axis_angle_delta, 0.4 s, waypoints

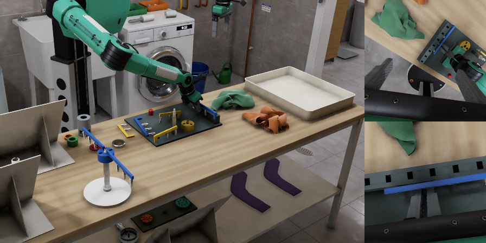R 612 55 53, 20 46 -87, 92 -39 1, 7. L 653 150 415, 0 0 -100, 0 -100 0, 110. Base. Camera 1459 -1650 1017, -42 77 -48, 87 50 4

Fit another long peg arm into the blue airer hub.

right position: -0.1 0.0 3.7; rotation: 0.57 -0.66 0.49 0.1; gripper: 0.0
left position: 0.0 0.0 0.0; rotation: 0.99 -0.16 0.00 0.1
base: 0.0 0.0 0.0
